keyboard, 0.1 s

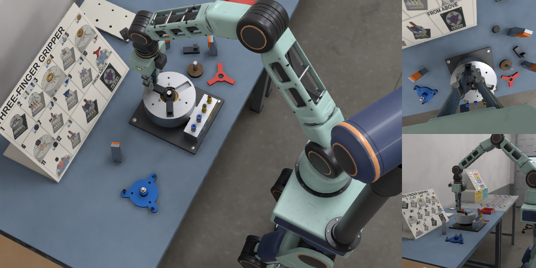R -127 1711 895, 0 100 0, 46 0 89, 13. Base. Camera 1849, 1 92 39, 100 -1 0

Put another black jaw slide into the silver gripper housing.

> d1 f2 x13
